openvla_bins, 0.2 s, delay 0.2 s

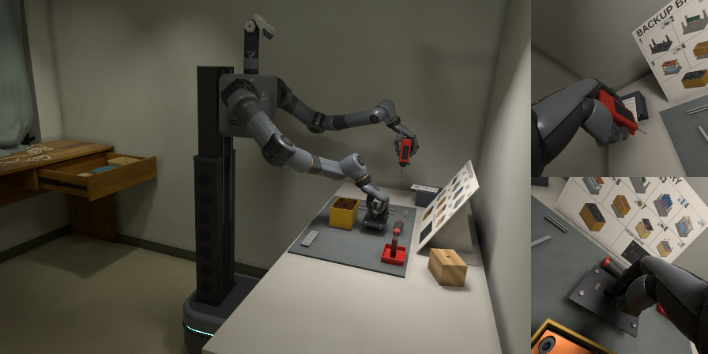R 427 149 1513, -3 96 29, 92 14 -37, 8, tips 16 33 123, 24 58 125, 6 58 124, -13 41 58. L 631 -108 1773, -1 96 29, -98 -6 16, 36, tips 13 -21 123, 26 -72 125, 6 -75 125, -14 -67 121. Base. Camera 613, 3 -96 -28

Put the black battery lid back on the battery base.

129 112 124 128 128 128 0 128 128 128 128 128 128 128 128 128 128 128 128 128 128 128 128 128 128 55 128 128 128 128 128 128 128 128 128 128 128 128 128 128 128
